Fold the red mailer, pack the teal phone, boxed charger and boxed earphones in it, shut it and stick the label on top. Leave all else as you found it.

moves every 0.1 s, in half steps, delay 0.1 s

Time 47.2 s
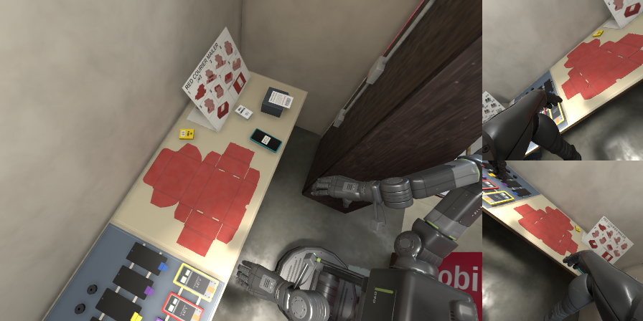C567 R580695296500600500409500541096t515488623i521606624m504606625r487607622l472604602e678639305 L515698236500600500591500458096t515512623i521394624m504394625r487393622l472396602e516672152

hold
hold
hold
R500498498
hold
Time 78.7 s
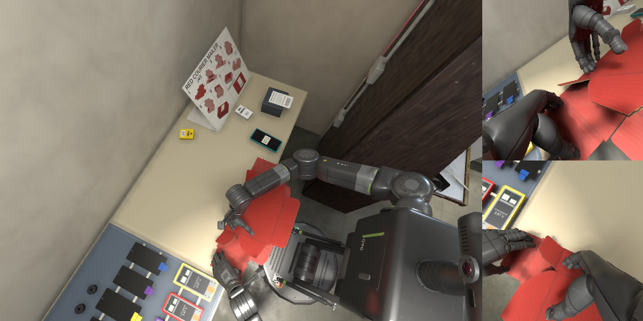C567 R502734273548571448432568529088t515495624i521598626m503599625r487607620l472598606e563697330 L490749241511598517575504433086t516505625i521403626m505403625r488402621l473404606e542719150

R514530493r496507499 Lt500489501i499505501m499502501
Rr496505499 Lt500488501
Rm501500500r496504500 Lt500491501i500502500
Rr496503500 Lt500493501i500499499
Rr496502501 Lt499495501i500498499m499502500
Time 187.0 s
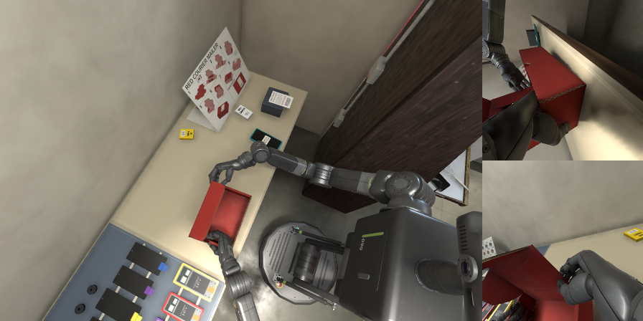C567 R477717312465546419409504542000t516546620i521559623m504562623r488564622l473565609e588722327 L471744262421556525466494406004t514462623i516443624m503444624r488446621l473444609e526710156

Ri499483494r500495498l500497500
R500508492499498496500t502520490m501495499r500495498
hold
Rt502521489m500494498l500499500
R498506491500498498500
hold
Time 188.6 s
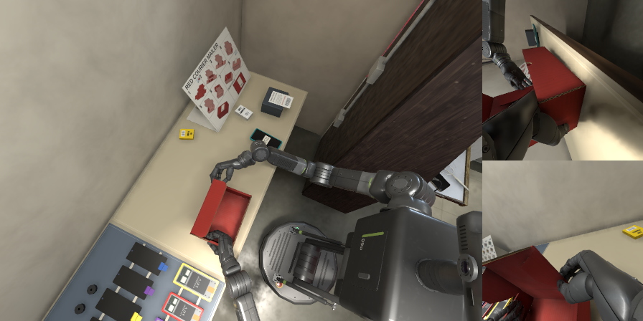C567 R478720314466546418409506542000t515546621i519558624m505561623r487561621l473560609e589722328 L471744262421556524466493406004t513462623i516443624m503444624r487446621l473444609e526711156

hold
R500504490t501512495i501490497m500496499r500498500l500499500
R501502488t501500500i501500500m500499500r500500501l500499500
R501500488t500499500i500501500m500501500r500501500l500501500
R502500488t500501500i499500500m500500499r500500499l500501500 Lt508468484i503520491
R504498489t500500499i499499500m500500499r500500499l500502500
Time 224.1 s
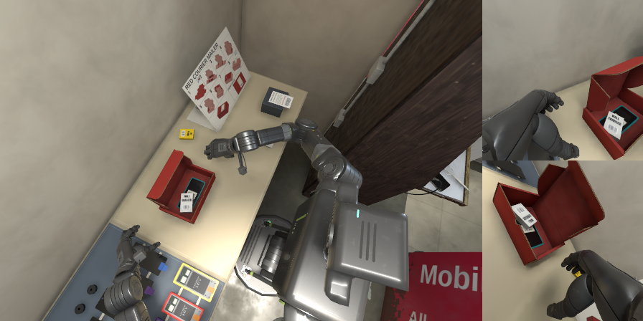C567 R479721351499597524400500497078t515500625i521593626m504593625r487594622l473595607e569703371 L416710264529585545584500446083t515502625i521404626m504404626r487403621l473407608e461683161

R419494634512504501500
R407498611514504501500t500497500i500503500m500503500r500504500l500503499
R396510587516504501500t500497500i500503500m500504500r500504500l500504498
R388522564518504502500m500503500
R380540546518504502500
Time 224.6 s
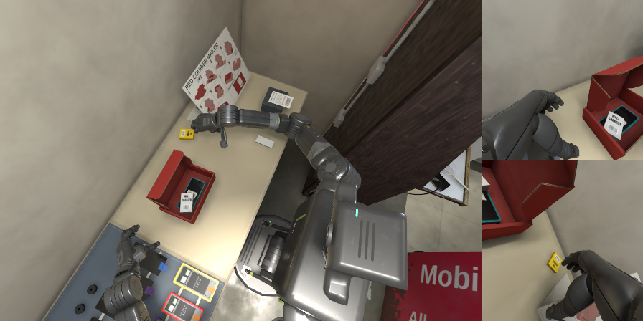C567 R460721381501594533400501501087t515496625i521598626m504597625r487598622l473597606e557699372 L416710265529585545584500446083t515502625i521404626m504404626r487403621l473407608e461683161

R382548537518504502500
R396548527516502501500
R416540521514502501500
R449524510510500502500
R479510502506500501500
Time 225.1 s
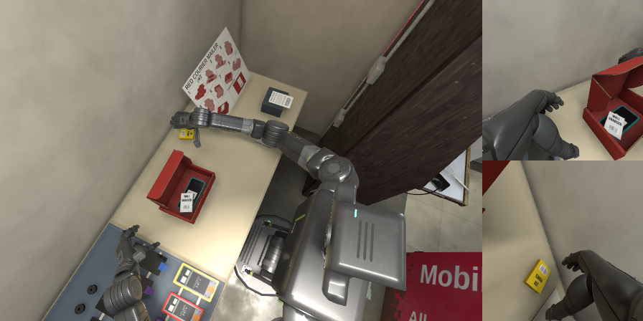C567 R433732392503589545400501504089t515495625i521599626m504599625r487600622l472599605e532698362 L416710264529585545584500446083t515502625i521404626m504404626r487403621l473407608e461683161

hold
hold
hold
hold
R500498498
R501498496
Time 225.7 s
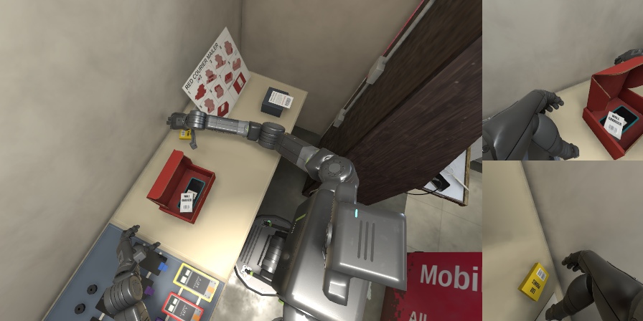C567 R432733392502588547400500504089t515495625i521599626m504599625r487600622l472599605e532698361 L416710264529585545584500446083t515502625i521404626m504404626r487403621l473407608e461683161

hold
R500498498
hold
hold
hold
R502516498
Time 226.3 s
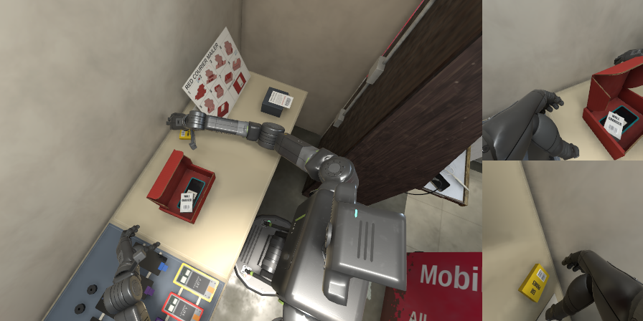C567 R431733392502588547400500504089t515495625i521599626m504599625r487600622l472599605e531698361 L416710264529585545584500446083t515502625i521404626m504404626r487403621l473407608e461683161

R503538496500498500500t500502500i500498500m500498500r500498500l500502499
R505560495t500503501i500499500m500499500l500499501
R503564495500496502500t500501500i500499500m500498500r500499500l500502499
R503556496t500503500i500499500l500498501
R502544498t500499499m500498500r500499500l500501500
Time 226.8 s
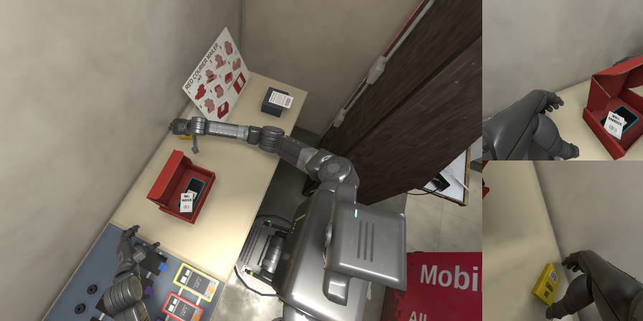C567 R432744391501588547400500502086t515497625i521597626m504598625r487598622l472600605e532701359 L416710264529585545584500446083t515502625i521404626m504404626r487403621l473407608e461683161

R502524500t500502500i500496500m500495500r500496500l500496502
R502512498t500503500l500498501
Rt500502500i500499500m501500500r500496500l500495502
Rt500504500i500499500m500499500
R502498500t500500499m500498500
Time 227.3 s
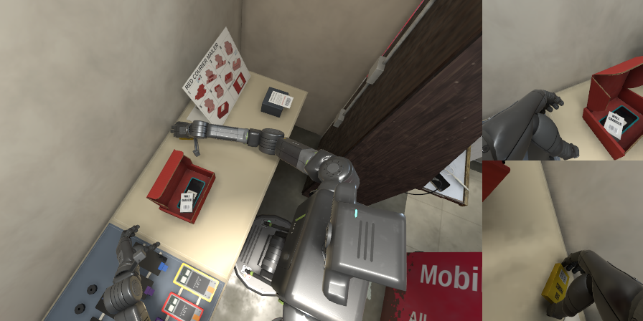C567 R432749391501588547400500502079t515500625i521594626m504594625r487594622l473594607e532704357 L416710264529585545584500446083t515502625i521404626m504404626r487403621l473407608e461683161

Rt500503500i500497500m500495500r500496500l499498501
Rt500504500i500497500m500495500r500496500
Ri500496500r500496500
Rt500501500i500501500m499500500
Rt500504500i500499500m500499500
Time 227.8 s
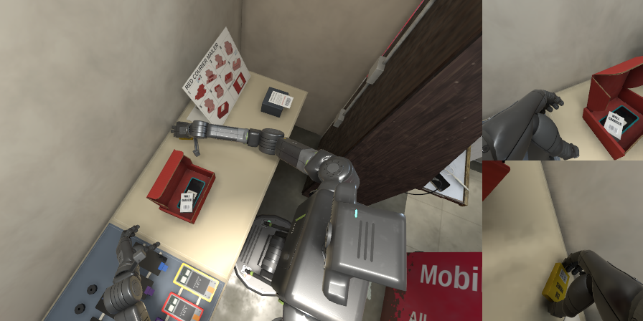C567 R432749391501588547400500502070t515504625i521590626m504589625r487589622l472590609e532704357 L416710264529585545584500446083t515502625i521404626m504404626r487403621l473407608e461683161

Rt500509500i500496500m500497500
Rt501512500i500494500m500496500
Rr500496500l500496500
Rt500510500i500494500m500494500r500494500l500494500
hold
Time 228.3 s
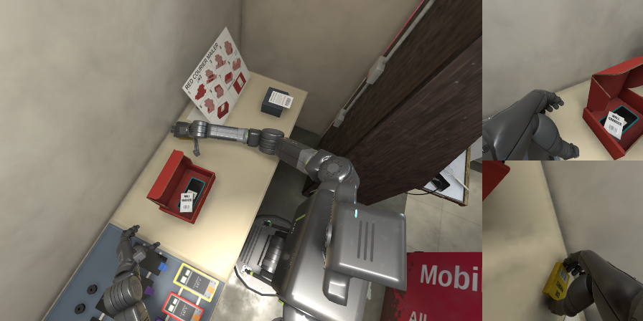C567 R432749391501588547400500502065t515508625i521589626m504588625r487585622l472586609e532704357 L416710264529585545584500446083t515502625i521404626m504404626r487403621l473407608e461683161

hold
Rt500511499
hold
R504496501
hold
hold
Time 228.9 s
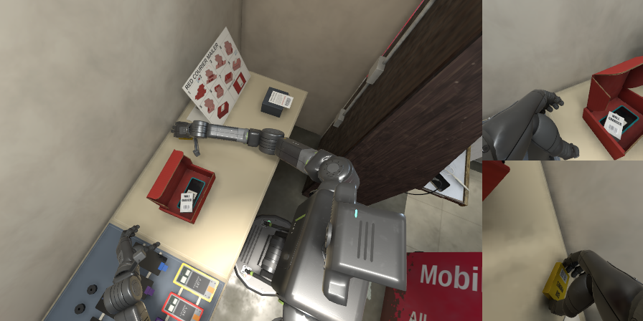C567 R432749391501588547400500502065t515508624i521588625m504588626r487583622l472584609e532704357 L416710264529585545584500446083t515502625i521404626m504404626r487403621l473407608e461683161

R504498501
hold
hold
R502472500500498500500
R502446500500496500500
R502420500500494500500
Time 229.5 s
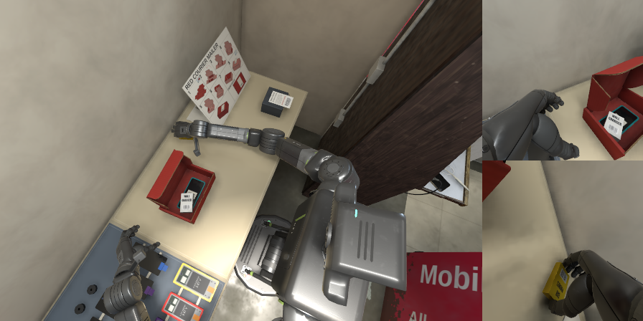C567 R432747391500588547400500501065t515508624i521588625m504588626r487583622l472584609e533702359 L416710264529585545584500446083t515502625i521404626m504404626r487403621l473407608e461683161

R507418497500492500500
R520422492500486500500
R544434483500480500500
R587446463500470500500e593496552
R624454444500462500500e630494560
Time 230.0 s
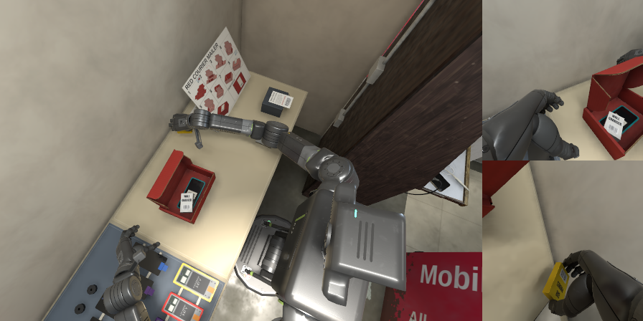C567 R437729389495588547401500490065t515508624i521588625m504588626r487583622l472584609e542699367 L416710264529585545584500446083t515502625i521404626m504404626r487403621l473407608e461683161

R647464431500456498500
R647474423498454498500
R632488407498454498500
R613496391498454500500
R591502368498452500500
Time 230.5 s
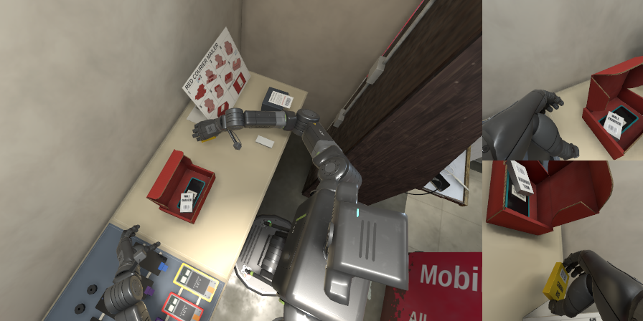C567 R465723374480588544409500459065t515508624i521588625m504588626r487583622l472584609e570695376 L416710264529585545584500446083t515502625i521404626m504404626r487403621l473407608e461683161

R571502357498452498500
R539502363498452498500
R505502376498452498500
R466502391498448500500
R439502401498446500500
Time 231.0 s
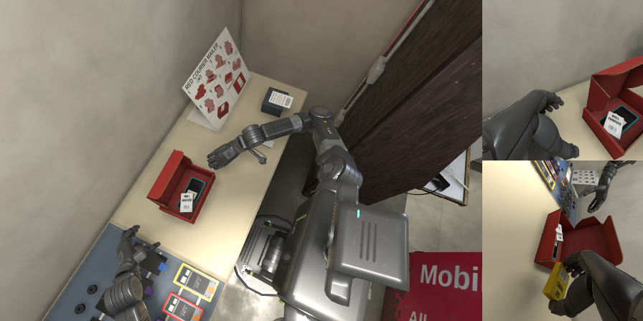C567 R478723342466588533431500427065t515508624i521588625m504588626r487583622l472584609e579694377 L416710264529585545584500446083t515502625i521404626m504404626r487403621l473407608e461683161

R430502416498450500500
R439502430500460500500
R462500455500476500500
R488498481
hold
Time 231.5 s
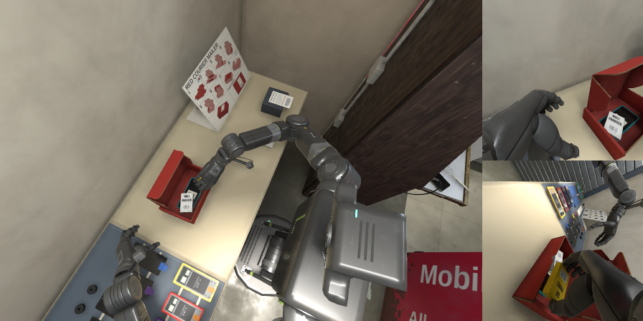C567 R464724323457588518462501407065t515508624i521588625m504588626r487583622l472584609e557701371 L416710264529585545584500446083t515502625i521404626m504404626r487403621l473407608e461683161

R504498501500500502500
Rt499510500m501494499
hold
R487500501
R465504501
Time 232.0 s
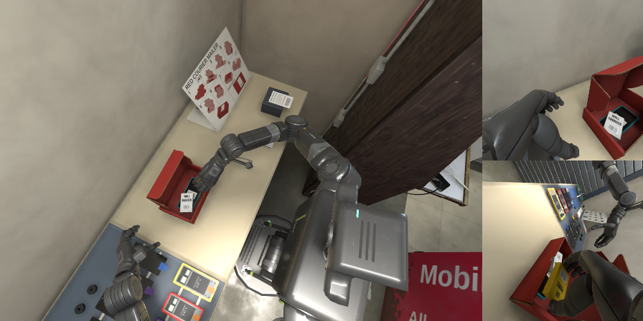C567 R464724323456588518462500407065t514508624i521588625m504587625r487583622l472584609e557701371 L416710264529585545584500446083t515502625i521404626m504404626r487403621l473407608e461683161

R445510501
R436516501
R446530503
R464550505
R485566505t501511500
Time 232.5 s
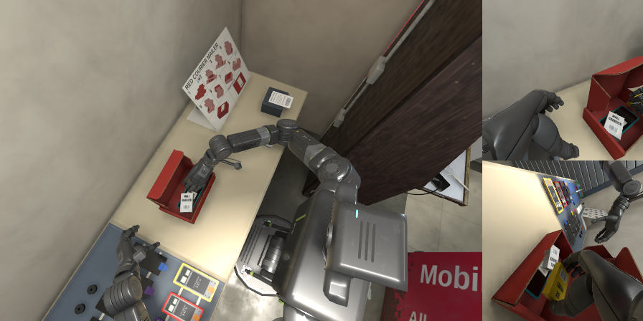C567 R451729323457588518462500407065t514507624i521588625m504587625r487583622l472584609e548703366 L416710264529585545584500446083t515502625i521404626m504404626r487403621l473407608e461683161

R498572502
R502564500
R502548500
R502530500
R502518498
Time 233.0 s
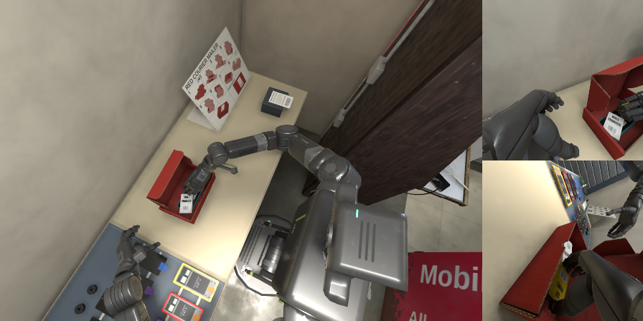C567 R450743324457588518462500407065t515507625i521588625m504587625r487583622l472584609e550708364 L416710264529585545584500446083t515502625i521404626m504404626r487403621l473407608e461683161

R502510498t500506500i500498500m500497500
R502504500t499500500i501500500m500499500
Rt500499500i500501500m500501500r500501500l500501500
Rt500498500i500502500m500502500r500502500l500502500
Rt500498500i500503500m500503500r500503500l500503500
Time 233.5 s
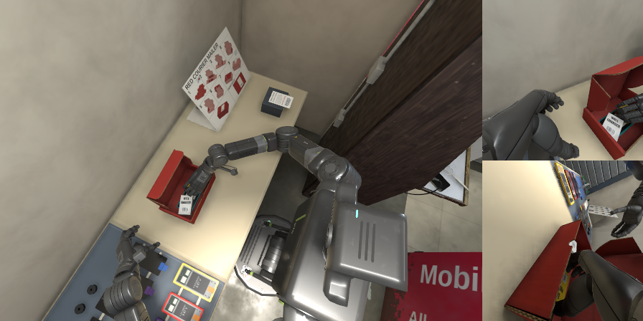C567 R450746323456588518462500407068t515506624i522589625m504588625r487583622l472585609e550709363 L416710264529585545584500446083t515502625i521404626m504404626r487403621l473407608e461683161

Rt500498500i500503500m500503500r500503500
Rl500502500
hold
Rt500494500i500505500m500504500r500509500l500507498
Ri500504500r500510500l500509497
R502496500
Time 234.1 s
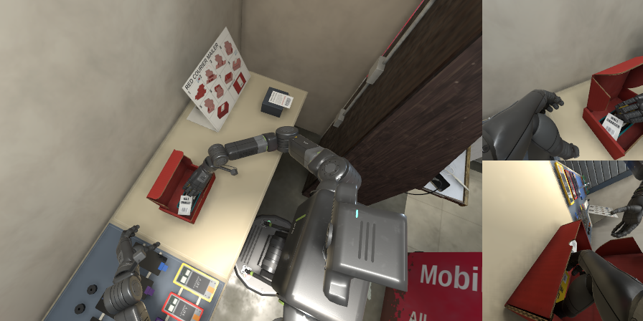C567 R450746324456588518462500407081t515499625i522595626m504594626r487593622l472594607e550709363 L416710264529585545584500446083t515502625i521404626m504404626r487403621l473407608e461683161

Ri499500500l500503499
R502488500
R502474500
R502446500
R502416500
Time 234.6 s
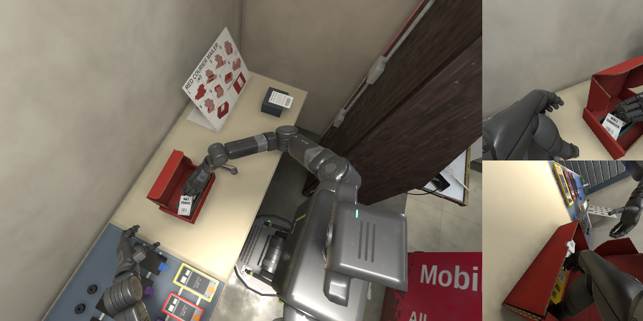C567 R450743324456588518462500407083t515498624i521595626m504595626r487596622l472597606e550708363 L416710264529585545584500446083t515502625i521404626m504404626r487403621l473407608e461683161

R529398498
R580404496
R605424504497506493500t500504500i500496500m500496500r500496500l500497501
R588446518492514482500i500498500m500499500
R553462530485530464500t500501500m500499500r500499500l500499500
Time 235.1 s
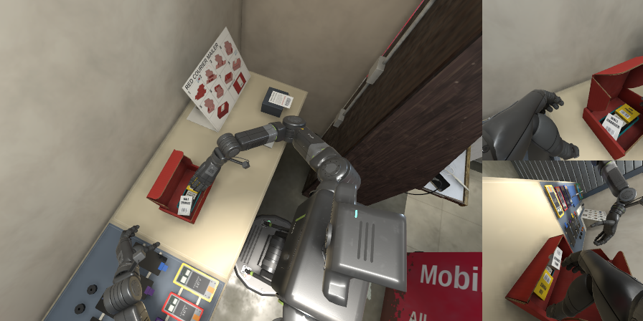C567 R463723324458589518460500408078t515500625i521593626m504593625r487594622l472595607e555701371 L416710264529585545584500446083t515502625i521404626m504404626r487403621l473407608e461683161

R531472535477548446500t500504500i500496500m500495500r500496500l500496502
R521476535471562433500t500504500m500495500r500496500l500494502
R517482534470564428500i500496500m500495500
R516486530474554439500t500504500i500496500m500495500r500496500l500493501
R517492528482538459500t500504500i500496500m500495500r500496500l500496500
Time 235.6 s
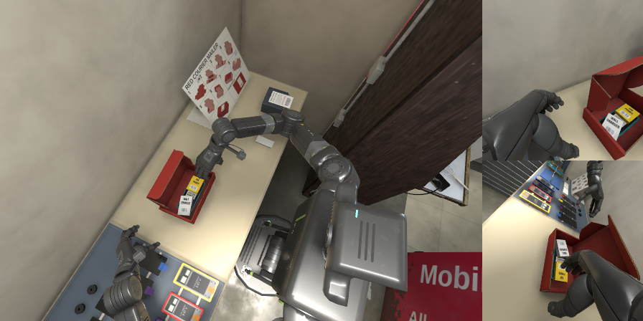C567 R473717332514599502426512434067t515505625i521588626m504587626r487588622l472587609e550693373 L416710264529585545584500446083t515502625i521404626m504404626r487403621l473407608e461683161

R512498529486522491500t500509500i500491500m500495500r500495500l500495500 L519486506501498504500t500496500i500504500m500504500r500504500l499500500
R503508535483510521500t500504500i500496500m500495500r500495500l500496500 L547468518504496511500
R493520543479506551500t500507500i500496500m500495500r500495500l500495500 L579448531508492518500t500496500i500504500m500504500r500506500l499502501
R485530550472504574500t500503500i500495500m500495500r500495500l500496500 L603432544510488522500t500496500i500504500m500504500r500504500
R481536553467506587500t500508500m500495500r500495500l500496500 L605426553510488522500t500496500i500504500m500505500r500505500l500502501
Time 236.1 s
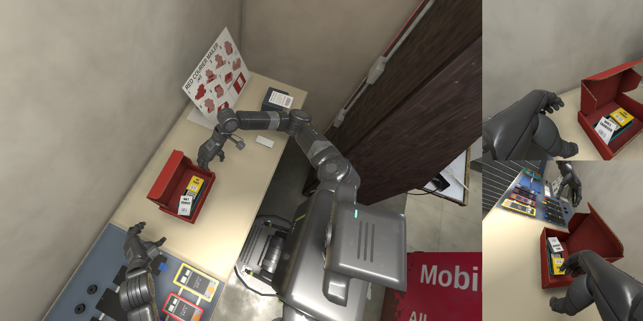C567 R471720340494599484420486442051t515514625i521580626m504579626r487581622l473579609e566698374 L428702269518585549586511450074t515497625i521409626m504409626r487409621l473409609e462682159

R474540554467506591500t500504500i500495500m500495500r500495500l500495500 L590428560506488522500t500496500i500504500m500505500r500504500
R470540553470508586500t500504500i500495500m500495500r500495500e557612414 L555436571503490517500t500496500i500504500m500505500r500505500l500504500
R472538545474508574500t500504500i500494500m500494500r500495500l500496500 L514440589498490512500t500496500i500504500m500505500r500505500l500504500
R479530530481506553500t500504500i500495500r500495500 L476446605494490507500t500492500i500508500m500505500r500505500l500504500
R488516516490504529500t500505500 L448448620493488505500t500496500i500504500m500505500r500505500l500504500
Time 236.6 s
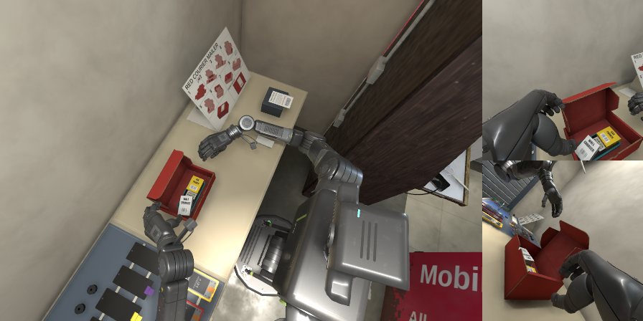C567 R464727350440572466443431455037t515520625i520572626m504572626r487574622l473574609e579716361 L439688285503586552588522458061t515492625i521415626m504416626r487416621l473415609e455684173

Rt500504499i500497499m500498499 L438452620493488505500t500496500i500504500m500505500r500505500l500504500e464460642
Rt500502500i501499500m499500500 L441460604493490505500t500497500i500503500l500503500
L456470573t500496500
Ri500501500 L476484536m500502500
Lt500489499i500506499m500504499
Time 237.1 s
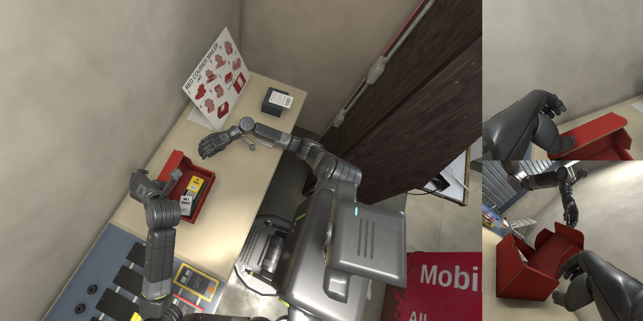C567 R463728352434566465448426458031t515524625i521569625m503570625r487571622l473573609e578721355 L426679310497588547590523463048t515485625i521422626m504422626r487421621l473419609e447676206

Rm501500500 Lt500499500i500501500m500501500
L501498494m500499500
hold
hold
hold
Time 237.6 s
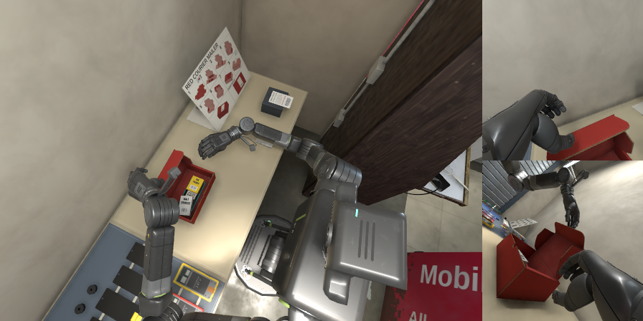C567 R463728351434566465448426458031t515524625i521570625m504570625r487571622l473573609e577721355 L426679310497588547590523463046t515483625i521423626m504422626r487422621l473419609e447676206

R501496496
hold
hold
hold
R507490485508500481500t500498500i500502500m500502500r500501500l500502500
R512480472515498458500t500497500r500502500
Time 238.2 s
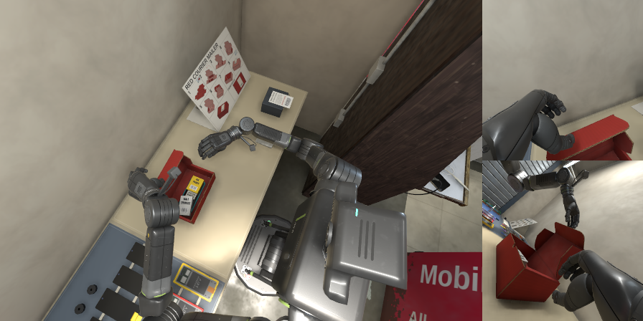C567 R463728351436569466446428457032t515524625i521570625m504570625r487571622l473573609e578720356 L426679310497588547590523463046t515483625i521423626m504422626r487422621l473419609e447676206

R519468459521498437500t500494500i500505500m500505500r500505500l500505500
R524468452524498425500t500499500i500501500m500501500r500501500l500501500
R526466446526500416500t500495500i500505500m500505500r500505500l500505500
R526466442528504408500t500499500i500501500m500501500r500501500l500501500
R521470441526508416500t500494500i500506500m500506500r500506500l500506500
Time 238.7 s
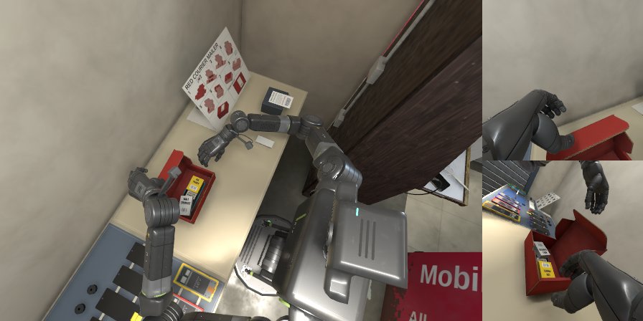C567 R471723340490598482418482446043t515518625i521576625m504576626r487576622l473579609e568698374 L426679310497588547590523463046t515483625i521423626m504422626r487422621l473419609e447676205

R514474442523510431500t500499500i500501500m500501500r500501500l500501500
R499482434517518459500t500494500i500506500m500506500r500506500l500505500
R485490425515530485500t500499500i500501500m500501500r500501500l500500499
R460502398523548509500t500494500i500506500m500506500r500506500l500506500
R439508371532564525500t500493500i500506500m500506500r500506500l500507500e401538428
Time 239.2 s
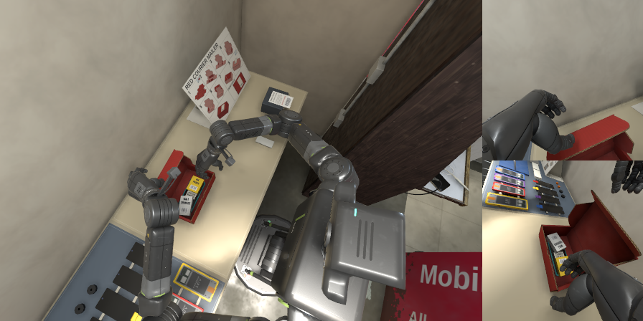C567 R471720327520598495410517460051t515514625i521580625m504580626r487581622l473582609e549694373 L425679310497588547590523463046t515483625i521423626m504422626r487422621l473419609e447676206

R424510355534568532500i500506500l500506500
R423512359530560531500
R422520394522540523500
R423528439
R426538482503506505500
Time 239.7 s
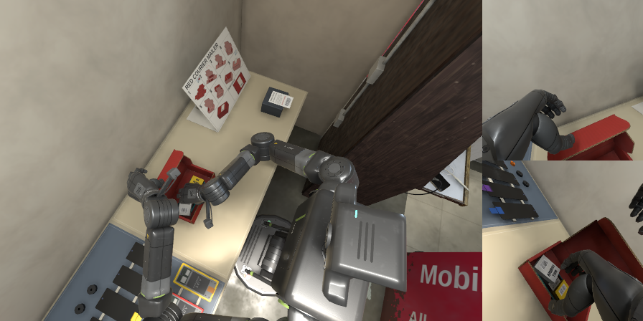C567 R451724298501599514400500506064t515507625i521586625m504586626r487587622l473589609e521702348 L425679309497588547590523463046t515483625i521423626m504422626r487422621l473419609e447676206

R430548504
R451558510
R476566505i500498500m500499500r500499500
R496566501t500501500l500498500
R502562500t501506499i500496500m500498499e516520499
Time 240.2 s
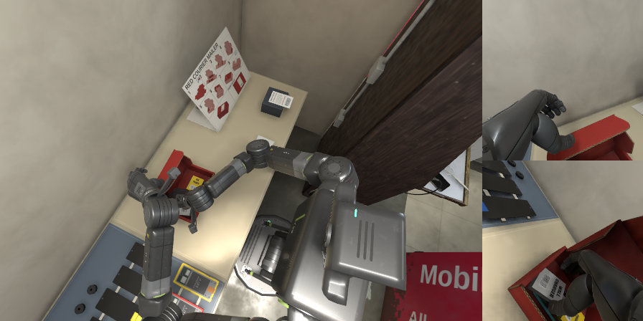C567 R440738298501599514400500507063t515507625i521585625m504586626r487586622l473588609e521706343 L425679310497588547590523463046t515483625i521423626m504422626r487422621l473419609e447676205

R504550503t500502500i500499500m500499500
R504534503t500503500i500497500m500498500r500494500l500497500
R502518500i500499500m500499500r500498500
Rt500504500i500496500m500495500r500495500l500496500
Rt500504500i500498500m500499500l500497500
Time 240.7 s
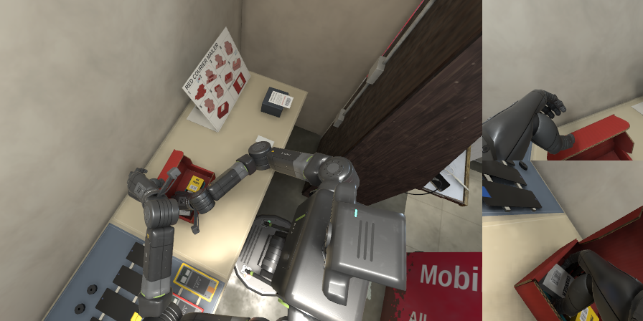C567 R440746298501599514400500507057t515511625i521582625m504583625r487582622l473584609e523708343 L425679310497588547590523463046t515483625i521423626m504422626r487422621l473419609e447676205

R502498500t500499500i500499500r500499500l500501500
Rt500501500i500499500m500499500r500499500l500499500
Rt500505500i500497500m500497500
Rt500502500i500499500
Rt500504500i500498500m500499500r500495500l500495500
Rt500508499i500495500m500499500
Rt501511498i500493499m500498499r500498499
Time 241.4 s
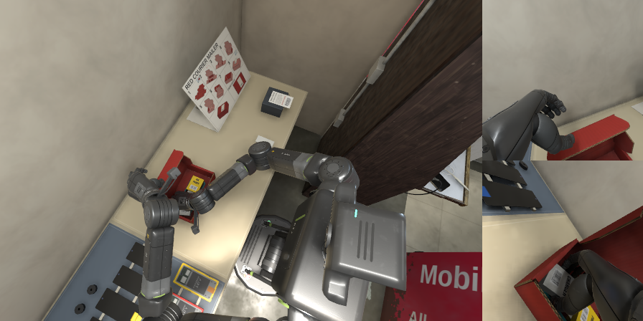C567 R440746298501599514400500507049t515515625i521579625m504580625r487578622l473578609e523708343 L425679310497588547590523463046t515483625i521423626m504422626r487422621l473419609e447676205

Rr500498499
Rt500512498i500493499m500497499l500498500
Rm500497500r501498500
hold
hold
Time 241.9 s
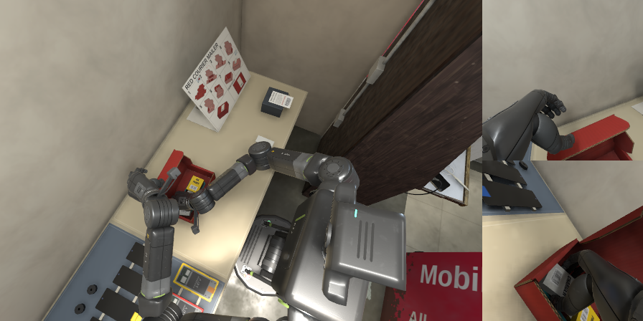C567 R440746298501599514400500507047t516516624i521578625m504579625r487578622l473575609e523708343 L425679310497588547590523463046t515483625i521423626m504422626r487422621l473419609e447676205

R503492505
R502488509500504500500
R503488517500514500500
R503494517500522500500
R503502513500518500500
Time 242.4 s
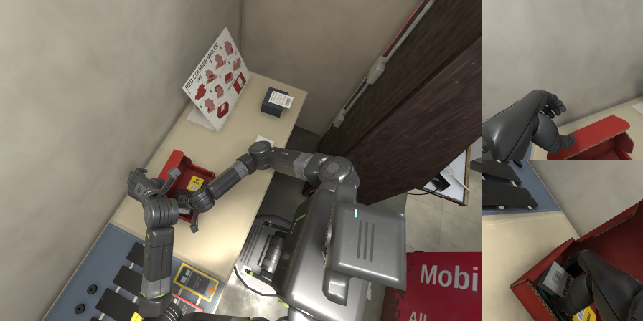C567 R440745301501599514401500513047t516516624i521578625m504579625r488578622l473575609e523708343 L425679310497588547590523463046t515483625i521423626m504422626r487422621l473419609e447676205

R503508505t500509499i500494500m500498500r500499500
R502506502500502500500t500503500i500498500m500499500
R502502500t500499500i500501500m500501500r500501500l500501500
Rt500499500l500502500
Rt500499500i500502500m500502500r500502500l500503500
Rt500498500i500503500m500503500r500503500l500503500
